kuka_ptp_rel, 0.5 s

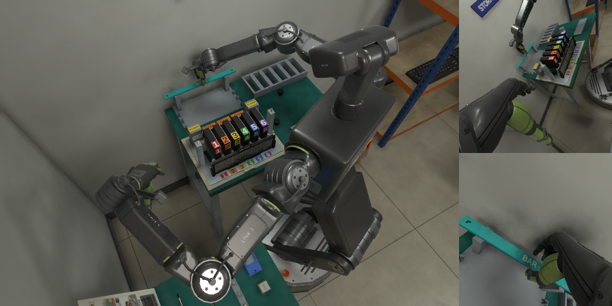R joints 91 7 -116 53 -112 59 -98, 678 -84 95, 0 0 -100, 93 -37 0, 20, tips 15 22 125, 16 71 126, 6 43 74, -10 40 66, -21 39 60. L joints 134 97 -114 98 -61 89 127, 346 447 271, -1 -1 -100, -49 87 -1, 96, tips 15 12 123, 21 -106 124, 4 -106 125, -13 -107 122, -28 -104 102. Torso joints 463. Base. Camera -106 602 1136, 36 -39 -85, -76 -65 -2

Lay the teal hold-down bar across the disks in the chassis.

R: PTP_REL {A1 -1.00, A2 -0.74, A3 0.08, A4 -2.08, A5 0.31, A6 -0.49, A7 -0.88}
R: GRIP(17.7)
R: SET_thumb({thumb_x 0.0, thumb_y 3.5, thumb_z 0.0})
R: SET_index({index_x 0.1, index_y -2.6, index_z 0.0})
